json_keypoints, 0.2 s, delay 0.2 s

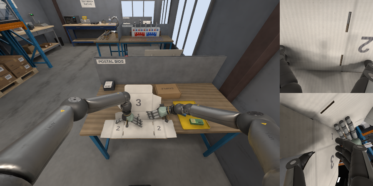R 640 -103 82, 27 82 -50, -82 47 33, 51, tips 0 -36 145, 23 33 147, 0 33 146, -23 32 146. L 588 76 -2, 0 -1 -100, 7 100 -1, 126, tips 0 103 124, 23 -102 129, 0 -103 128, -23 -102 128. Base. Camera 136 -4 747, 75 -2 -66, -3 -100 0
{"right": {"points": [607.9, -201.5, 141.6, 669.6, -119.5, 70.0, 611.3, -86.1, 93.2], "thumb": [0.0, -36.2, 144.9], "index": [23.0, 32.5, 146.6], "middle": [0.0, 32.6, 146.4], "ring": [-23.0, 32.5, 146.3]}, "left": {"points": [588.0, 77.8, 117.8, 593.4, 149.1, -3.1, 582.9, 3.4, -1.3], "thumb": [0.0, 103.0, 124.4], "index": [23.0, -102.2, 128.6], "middle": [0.0, -102.7, 128.2], "ring": [-23.0, -102.4, 128.4]}, "base": [0.0, 0.0, 0.000]}

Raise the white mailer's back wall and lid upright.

{"right": {"points": [586.4, -204.3, 134.8, 653.0, -124.5, 64.0, 585.5, -94.1, 74.2], "thumb": [0.0, -37.1, 144.5], "index": [23.0, 37.0, 146.6], "middle": [0.0, 36.6, 146.3], "ring": [-23.0, 36.9, 146.3]}, "left": {"points": [589.8, 77.0, 108.2, 593.5, 153.3, -9.7, 586.7, 7.4, -13.8], "thumb": [0.0, 99.4, 127.2], "index": [23.0, -100.1, 129.6], "middle": [0.0, -103.1, 127.3], "ring": [-23.0, -99.6, 130.3]}}
